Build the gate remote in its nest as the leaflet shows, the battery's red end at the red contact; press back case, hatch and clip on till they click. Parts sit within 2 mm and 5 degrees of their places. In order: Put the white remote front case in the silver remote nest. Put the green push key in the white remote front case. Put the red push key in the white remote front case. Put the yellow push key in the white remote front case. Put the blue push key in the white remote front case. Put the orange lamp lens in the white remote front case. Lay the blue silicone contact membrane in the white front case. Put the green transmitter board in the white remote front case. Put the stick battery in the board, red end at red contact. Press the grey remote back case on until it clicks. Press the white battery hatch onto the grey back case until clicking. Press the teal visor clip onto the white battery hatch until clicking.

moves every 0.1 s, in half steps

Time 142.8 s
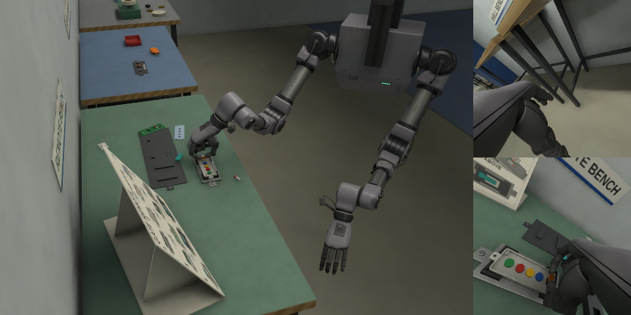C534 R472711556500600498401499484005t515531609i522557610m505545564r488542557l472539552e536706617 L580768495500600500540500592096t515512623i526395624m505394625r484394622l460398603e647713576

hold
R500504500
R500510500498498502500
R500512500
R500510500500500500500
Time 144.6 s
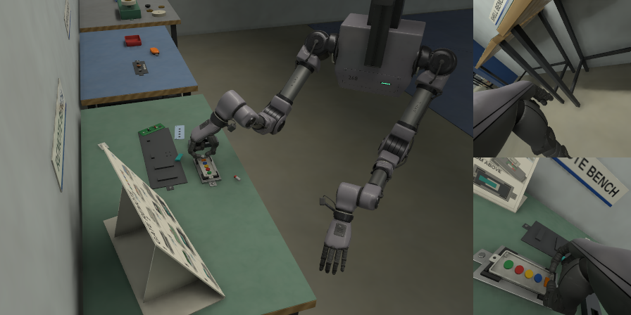C534 R472709556499600497401499484005t515532609i522561610m505544570r489541562l473538557e536706617 L580768495500600500540500592096t515512623i526395624m505394625r484394622l460398603e647713576

R491482520497502509500l500500503
R484486539495504517500r500499503l500500502
R476492561491508530500m500500501
R472494574484510541500m500500501
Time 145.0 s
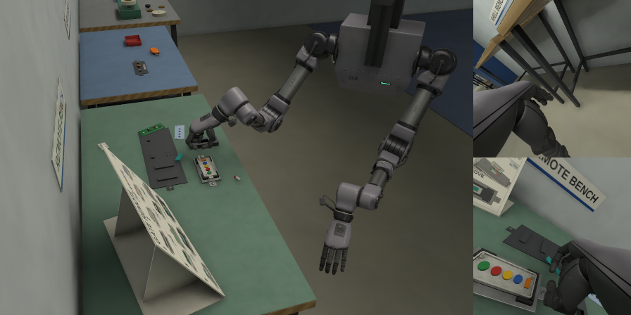C534 R467706565482598492402481489005t515532609i522560610m505544574r489540566l473538559e535709626 L580768495500600500540500592096t515512623i526395624m505394625r484394622l460398603e647713576

R466498591483512545500
R458500604485512543500
R451502607494514525500
R446502604505514503500
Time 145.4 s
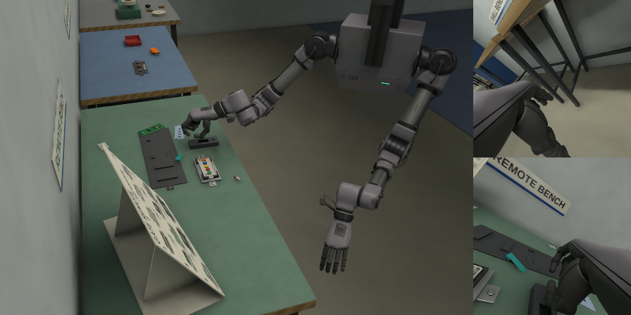C534 R457706587459590488409458500005t515532609i522560610m505544574r489540566l473538559e528710659 L580768495500600500540500592096t515512623i526395624m505394625r484394622l460398603e647713576

R441504597517514481500
R445506586527512465500
R454508575532512458500
R465510558528510463500
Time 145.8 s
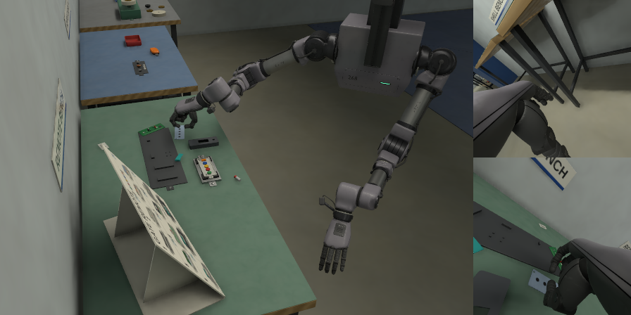C534 R447708606481598509402481503005t515532609i522560610m505544574r489540566l473538559e511686676 L580768495500600500540500592096t515512623i526395624m505394625r484394622l460398603e647713576

R475512545523508470500
R482514535520506474500
R484514527514504484500
R487514520507502493500
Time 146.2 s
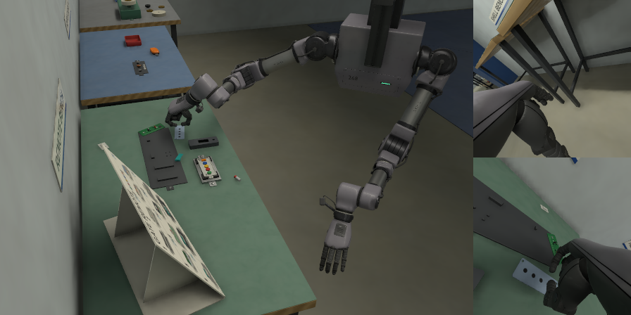C534 R443711613497598521400496505005t515532609i522560610m505544574r489540566l473538559e508683673 L580768495500600500540500592096t515512623i526395624m505394625r484394622l460398603e647713576

R494508513
hold
R500500500
hold
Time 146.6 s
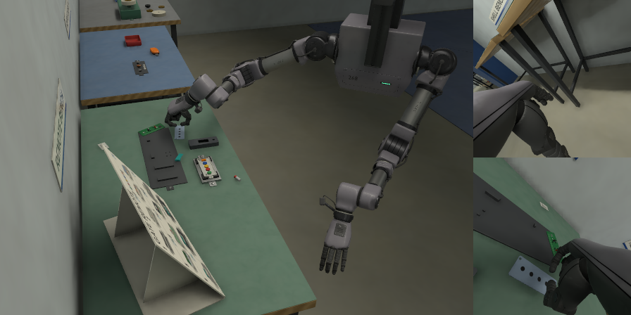C534 R443712614498598522400496505005t515532609i522560610m505544574r489540566l473538559e508682674 L580768495500600500540500592096t515512623i526395624m505394625r484394622l460398603e647713576

R500502500t500498500i500502500
R500504500t500495500i500505500
R500508500t500492500i501508500
R500508500t500490500i501510500
